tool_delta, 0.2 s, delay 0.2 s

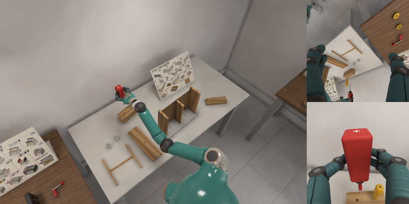R -254 1065 887, -66 21 72, 73 -5 68, 35, tips 0 -26 144, 12 26 147, -12 26 146. L -321 1066 147, -8 93 35, -99 -10 3, 126, tips 0 75 146, 12 -74 146, -12 -74 146. Base. Camera 1403, -1 80 60, 100 2 0

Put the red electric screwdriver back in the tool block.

R427493515501497504485t500542477i500463483m500464485 L500500500500500500500t500500500i500500500m500499500 B500500500
